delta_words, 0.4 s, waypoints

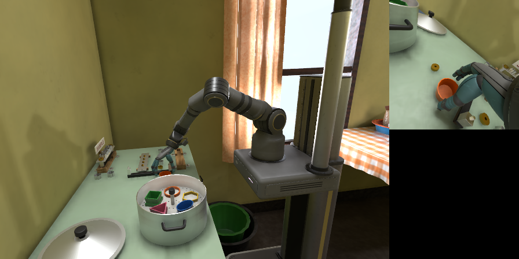R -154 454 863, 9 97 -24, -94 0 -34, 67, tips 13 0 105, 18 80 106, 3 79 105. Base. Camera 493, -1 29 96, 100 4 0

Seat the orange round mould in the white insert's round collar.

R right 1 down 9 near 2 tipaway 0 open 2t500498499i500501500m500501500 B500500500
